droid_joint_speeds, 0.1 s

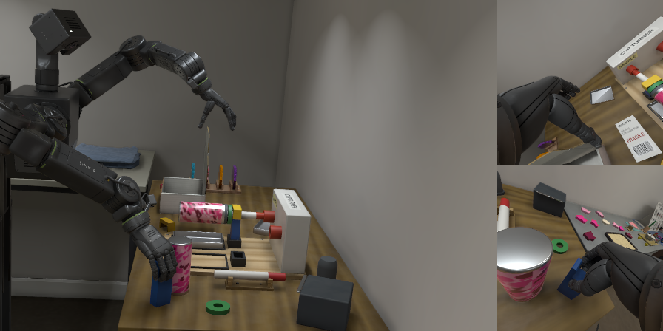R joints 40 108 -70 125 37 -43 108, 384 -490 78, 20 16 -97, 64 -77 1, 19, tips 14 23 104, 17 55 105, 3 54 105, -11 53 102, -23 51 91. L joints 132 25 -113 97 92 -69 71, 549 52 334, 0 0 -100, -100 0 0, 81, tips 13 10 103, 18 -89 104, 3 -90 105, -11 -90 102, -24 -88 86. Torso joints 699. Base. Camera 307 -1777 624, 19 96 -22, 98 -17 9

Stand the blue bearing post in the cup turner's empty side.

[0.00, 0.00, 0.00, 0.00, 0.00, 0.00, 0.00, 0.96, 0.000, 0.000, 0.000, 0.000, 0.000, 0.000, 0.000, 0.000, 0.000, 0.000, 0.000, 0.000, 0.000, 0.000, 0.000, 0.00, 0.00, 0.00, 0.00, 0.00, 0.00, 0.00, 0.00, 0.000, 0.000, 0.000, 0.000, 0.000, 0.000, 0.000, 0.000, 0.000, 0.000, 0.000, 0.000, 0.000, 0.000, 0.000, 0.000, 0.000, 0.000, 0.00]
